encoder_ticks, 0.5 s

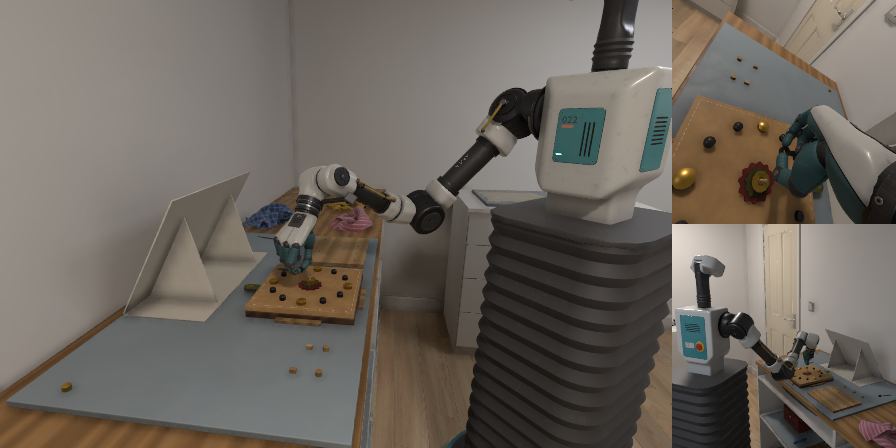R joints 27 24 91 43 -83 -26, 548 -323 88, 2 1 -100, 86 50 2, 4, tips 17 33 107, 18 59 108, 7 44 65, -10 42 58, -22 41 53. Torso joints 391. Base. Camera 888 387 434, -50 -82 -28, -85 53 0
2353,2325,3087,2532,1101,1749,4,17,33,107,18,59,108,7,44,65,-10,42,58,-22,41,53,391,0,0,2048

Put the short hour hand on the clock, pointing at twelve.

2355,2323,3084,2529,1100,1748,0,17,36,105,19,54,106,6,44,66,-10,43,58,-21,41,52,391,-32,-8,2034
